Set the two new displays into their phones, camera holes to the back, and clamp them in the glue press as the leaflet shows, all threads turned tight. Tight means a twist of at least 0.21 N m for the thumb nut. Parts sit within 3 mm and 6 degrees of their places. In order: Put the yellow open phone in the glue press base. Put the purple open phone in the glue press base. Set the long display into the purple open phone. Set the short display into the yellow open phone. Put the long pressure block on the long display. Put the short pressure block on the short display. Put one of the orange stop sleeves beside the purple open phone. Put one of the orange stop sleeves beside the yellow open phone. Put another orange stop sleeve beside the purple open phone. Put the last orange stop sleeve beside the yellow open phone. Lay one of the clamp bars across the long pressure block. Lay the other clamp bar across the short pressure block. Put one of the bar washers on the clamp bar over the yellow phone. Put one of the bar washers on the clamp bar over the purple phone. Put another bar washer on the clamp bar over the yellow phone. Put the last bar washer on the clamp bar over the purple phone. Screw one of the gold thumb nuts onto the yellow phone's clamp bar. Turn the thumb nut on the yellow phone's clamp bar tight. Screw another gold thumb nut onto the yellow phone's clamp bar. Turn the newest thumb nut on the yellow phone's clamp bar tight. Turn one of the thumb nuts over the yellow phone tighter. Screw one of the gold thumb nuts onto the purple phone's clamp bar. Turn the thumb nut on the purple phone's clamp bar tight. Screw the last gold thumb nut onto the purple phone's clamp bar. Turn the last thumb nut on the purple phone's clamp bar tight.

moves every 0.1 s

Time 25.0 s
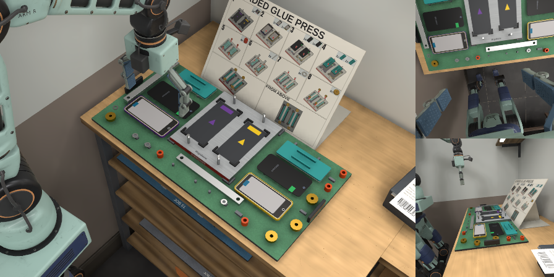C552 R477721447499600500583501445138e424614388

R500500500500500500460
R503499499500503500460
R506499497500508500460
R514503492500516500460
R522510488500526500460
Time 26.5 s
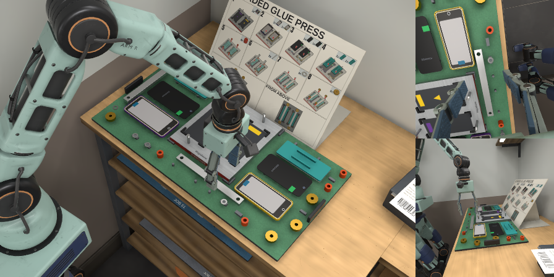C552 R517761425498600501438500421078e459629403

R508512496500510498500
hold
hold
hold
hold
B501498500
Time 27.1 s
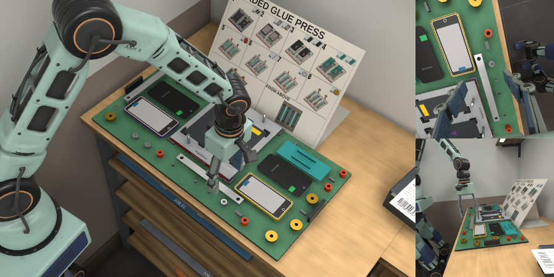C552 R518763425500600501434501425078e461630404

B505491500
B509483500
B513476500
B515471500
B516470500
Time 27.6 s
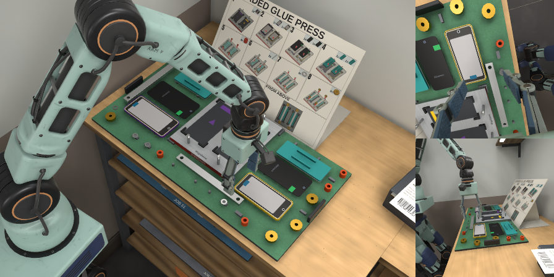C552 R529763424500600501434501425078e471630403

B515471500
R500500500 B512476499
B509482499
B505491500
hold
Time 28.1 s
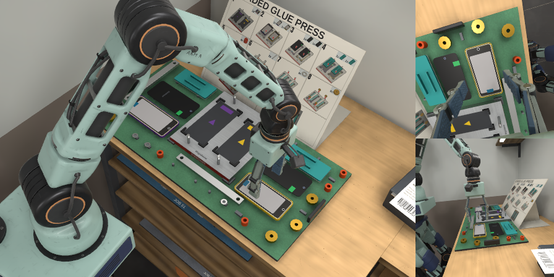C552 R542763422500600501434501425078e485630401

R499499500500500500500
hold
hold
R500501500
hold
hold
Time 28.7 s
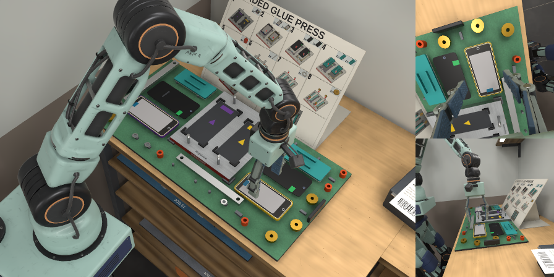C552 R542763422500600501434501425078e484631401

hold
R501507499
R501514499499501500500
R501519500
R500520500
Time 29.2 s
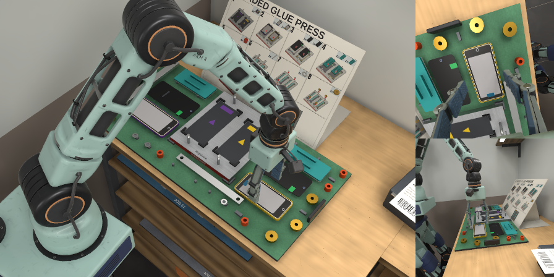C552 R542769422500600500434500425078e487633403

R500520500
R500518500
R500514500
R500510500
R500505500
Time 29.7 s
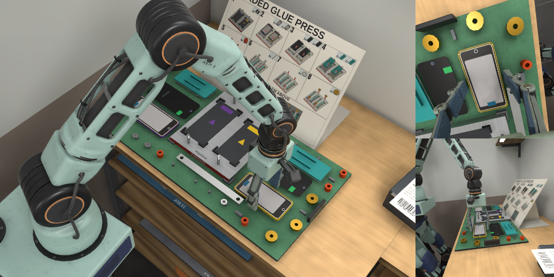C552 R542777422500600500434500425078e492638405

hold
hold
R499500500500500500481
hold
R500500500
hold
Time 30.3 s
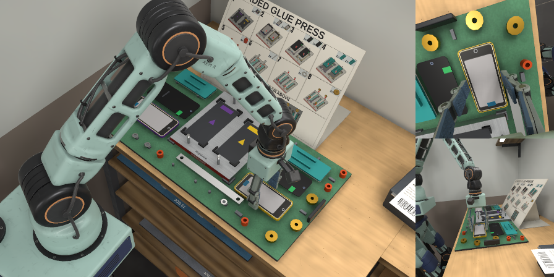C552 R542777422500600500434500425067e492638405

R500498500
R500491500
R500484500500499500500
R499485503500496500500
R498491507500492500500
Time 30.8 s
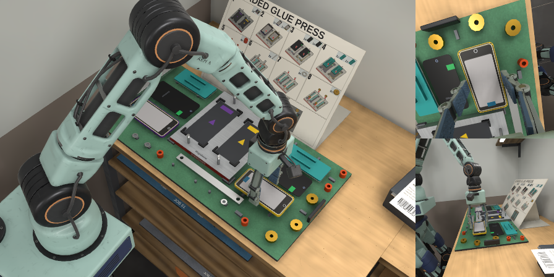C552 R542773422500600500435500424067e489635404

R496496515500484500500
R494498522500477500500
R492500528500471500500
R491500531500468500500
R491500532500467500500
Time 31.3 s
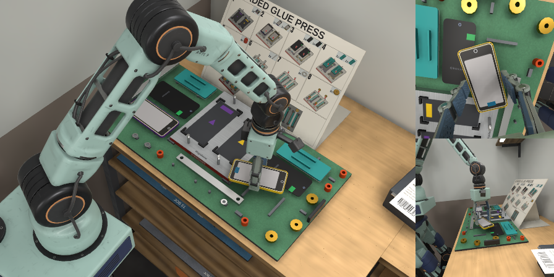C552 R538771435500600500476500403067e489635407

R490499531500466500500
R490500531501466500500
R491500532501467500500
R491500532501467500500
R491499532500467500500
